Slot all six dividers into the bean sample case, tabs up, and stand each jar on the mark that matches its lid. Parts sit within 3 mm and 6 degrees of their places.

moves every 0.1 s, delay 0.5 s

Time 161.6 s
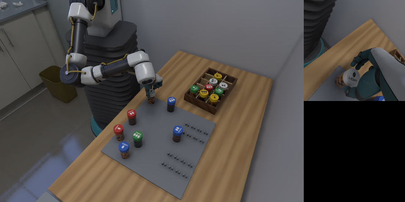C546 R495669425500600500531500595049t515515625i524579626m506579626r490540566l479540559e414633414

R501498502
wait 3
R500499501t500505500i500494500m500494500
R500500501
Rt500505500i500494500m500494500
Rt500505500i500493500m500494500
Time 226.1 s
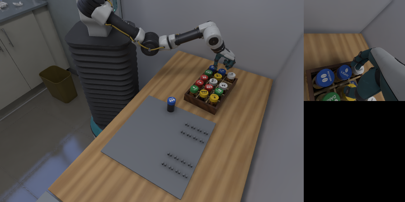C546 R591659463500600500599500513049t515514625i524579625m507579625r490541561l478540555e494632477

R441499457500522500500r500500502
R441499457500522501500l501500501
R444499459500520501500l501499501
R449499462500519501500
R454500466500517501500
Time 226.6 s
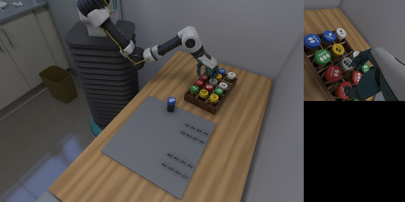C546 R563658442500600500597500477049t515515625i524579625m507579625r490540564l478540558e476648469

R459500470500515500500
R465501475500513500500
R470501480500511500500
R478503485500508501500
R484504489500506501500
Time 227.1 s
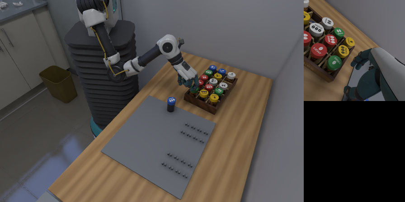C546 R537658423500600500584500446049t515515625i524579625m507579625r490540566l479539559e453655449

R491503494
R497501499500502500500
R500499501
hold
hold
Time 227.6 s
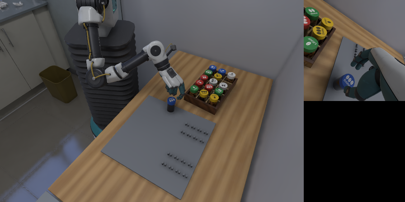C546 R522660412500600500572500431049t515515625i524579625m507579625r490540566l479539559e433648429

hold
hold
R500499501
R501499501
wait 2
R500499501
hold
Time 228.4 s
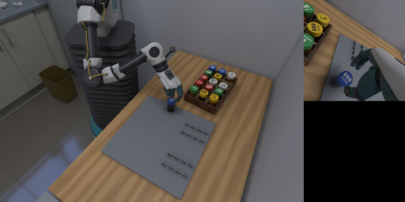C546 R520661410500600500571500429049t515515625i524579625m507579625r490540566l479539559e429646426

R500503501
R500509501
R500515501
R500517502
R500515501
R500513501
R500508501
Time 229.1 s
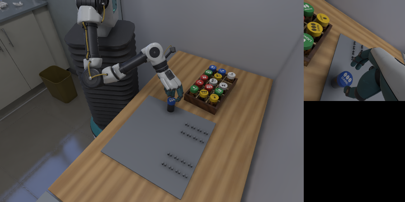C546 R521661410500600500571500429049t515515625i524579625m507579625r490540566l479539559e429646426

hold
hold
hold
hold
hold
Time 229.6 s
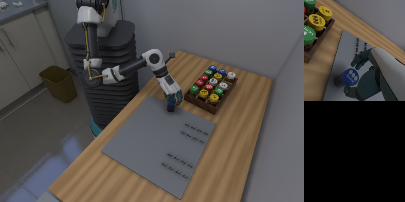C546 R521669410500600500571500429049t515515625i524579625m507579625r490540566l479539559e428649430

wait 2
Rt500505500i500495500m500495500
R500499502
Rt500505500i500495500m500495500
Rt500504500i500495500m500495500
Rt500504500i500495500m500495500
Rt499499500i500495500m499500500
R500499501t500504499i500499499m500499499
Rt500509498i499498499m500498499r500500498l500501498
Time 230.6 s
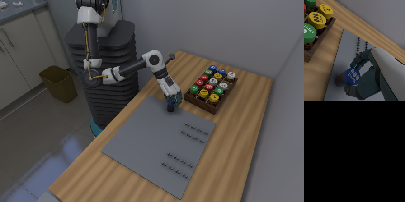C546 R521670410500600500571500429041t515519625i524575625m507574625r490540566l479539559e427650431

Rt501512498i499497499m500496499r500500497l501500497
R500497501t501508499
R501487501r500500497l501500497
R502475502500499500500t500508499i500495499r500500497
R507463504500495500500l500500498
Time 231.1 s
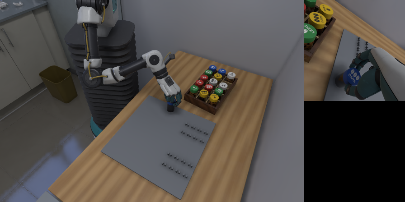C546 R521670411500600500571500429037t515520625i524571625m506572625r490540566l479539559e427650431

R514457508499490500500t500509498m500496499r500500497l500500498
R528457515499486500500t501511498i499495499m500495499l500500498
R542461522500484500500r500501497l500501498
R555471528500483500500t501511498
R561480531500482500500i499494499l500501499
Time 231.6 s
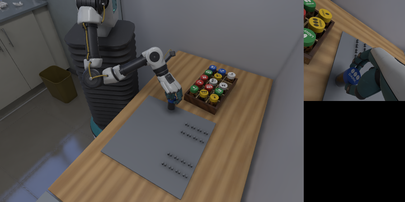C546 R521665411500600500571500430036t515521624i524571625m506572625r491540561l479539555e429649429

R564490532500482500500r499501499l500501499
R564494532499482500500
R564497532499482500500
R563498532499482499500r500501499l500501499
R559499530500483499500
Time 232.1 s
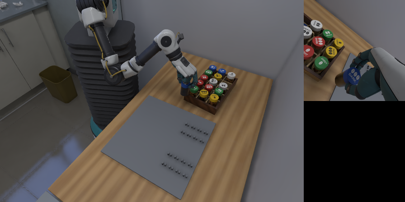C546 R539648419500600500586500449035t515521624i524571625m506572625r491541558l479540552e453649437

R554499527500485499500
R548499524500486499500
R543500521500488499500
R535501518500490499500
R530502515500492499500
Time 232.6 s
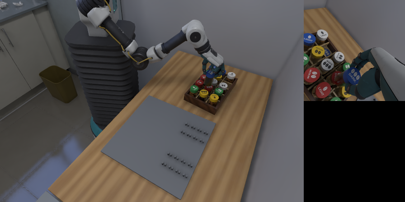C546 R570646434499600500597501477035t515521624i524571625m506572625r490542557l478541551e482642459

R523503511500493499500
R517504508500495499500
R509502505
hold
hold
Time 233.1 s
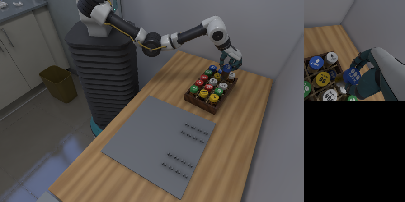C546 R592647445499600500600501499035t515521624i524571625m506572625r490542556l478542551e497626466

hold
hold
hold
R498498500
hold
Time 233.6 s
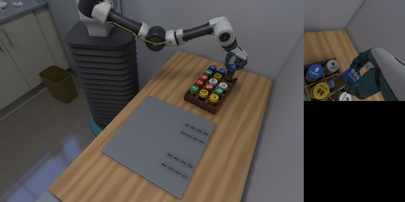C546 R599648448500600500600500505035t515521624i524571625m506572625r490542556l478542551e501619468

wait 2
R497510502i500495499m500494498r500501499
R497522502
R497533502
R499534501
R499534501
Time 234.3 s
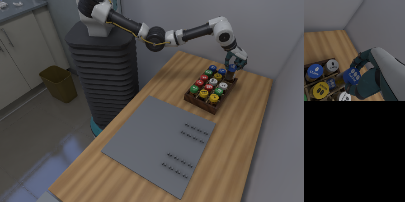C546 R599648447500600500600500505035t515521624i524571625m506572625r490542556l478542551e501619468

R499529501
R499521501
R498515502
hold
R499501501
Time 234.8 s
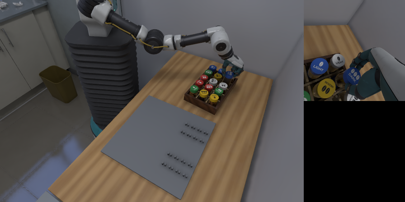C546 R598661447500600500600500505035t516521624i524571625m506571625r490543556l478542551e499623468

hold
hold
hold
Rt500506499i500498500m500497499
R499498501t499500500i500500501m500499500
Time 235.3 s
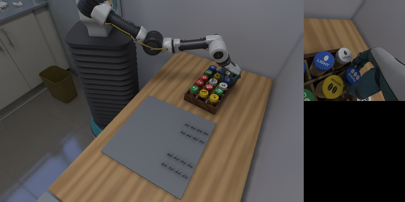C546 R598670448500600500600500505035t516521624i524571625m506571625r490543556l478542551e498625468

Rt500498500i500502500m500502500
R499496501t500496500i500504500m500504500
R499487501t500495500i500506499m500506500r500499502l500499501
R499475502m500505500r500498506l501497503
R500462503t500498500r500499504l500499504
R502456505r500497504l500499503
R506455510r500499505l500500506
R511461515
R515474520
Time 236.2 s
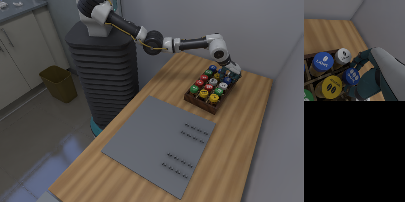C546 R598668447500600500600500505045t515516624i524576625m506576625r490542557l478541551e498625468

R518487522r500500502
R516495521
R512497516
R506498510
hold
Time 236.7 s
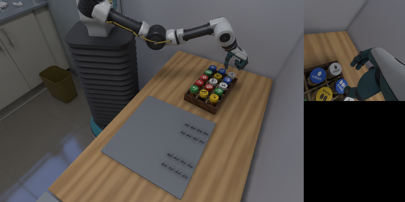C546 R601649451500600500600500505048t515515624i524578625m506578625r490540565l478539559e502618470

hold
hold
hold
hold
hold
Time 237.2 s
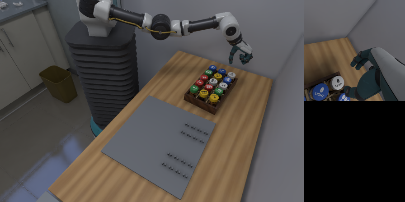C546 R608648459500600500600500505048t515515624i524578625m506578625r490540566l478540559e507607474

hold
hold
hold
hold
hold
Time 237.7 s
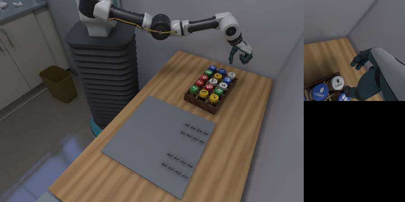C546 R608648459500600500600500505048t515515624i524578625m506578625r490540566l478540559e507607474

hold
hold
hold
hold
hold
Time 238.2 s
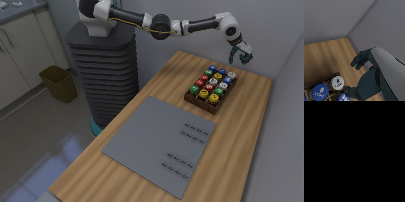C546 R608648459500600500600500505048t515515624i524578625m506578625r490540566l478540559e507607474

done
